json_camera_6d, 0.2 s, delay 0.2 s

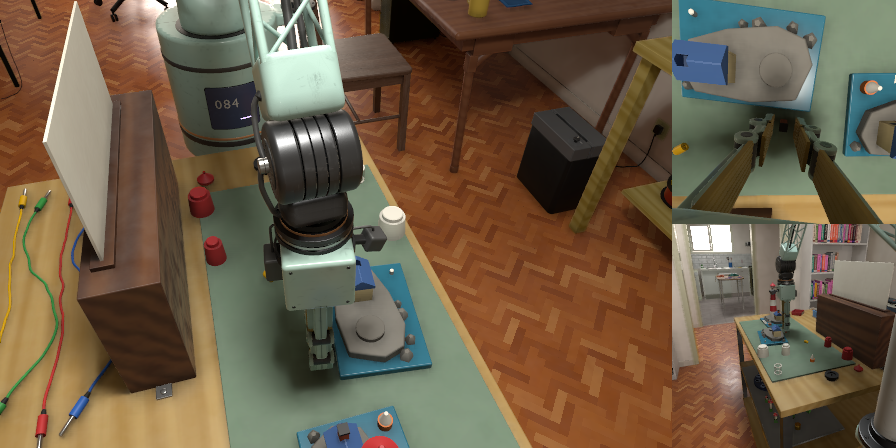R -25 176 747, 0 72 69, 13 69 -72, 33. Camera 696, 0 -72 -69
{"arm": {"position": [-0.025, 0.176, 0.747], "rotation": [0.992, -0.090, 0.091, 0.128, 0.687, -0.716], "gripper": 0.033}}

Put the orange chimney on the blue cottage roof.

{"arm": {"position": [-0.025, 0.176, 0.747], "rotation": [0.992, -0.090, 0.091, 0.128, 0.686, -0.716], "gripper": 0.010}}
